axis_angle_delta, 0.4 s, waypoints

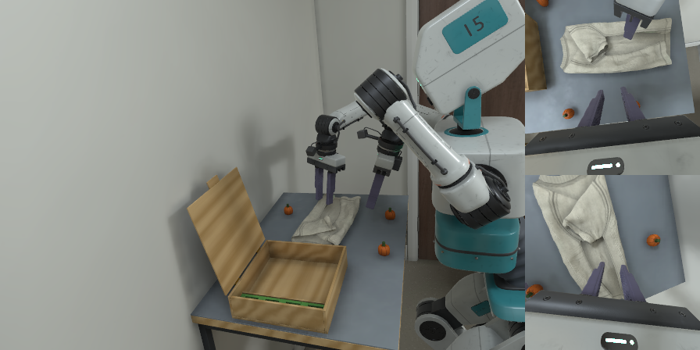R 488 -70 59, 12 0 -99, 88 -46 11, 37. L 317 -5 90, 31 2 -95, 5 -100 0, 41. Base. Camera 120 1075 609, 43 -83 -34, -90 -41 -14

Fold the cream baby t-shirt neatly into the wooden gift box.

right position: 1.3 -4.9 0.8; rotation: 0.08 0.14 -0.99 27.1
left position: 2.0 -6.5 -0.5; rotation: 0.05 -0.97 -0.22 3.7; gripper: 3.8
base: 0.0 0.0 0.0
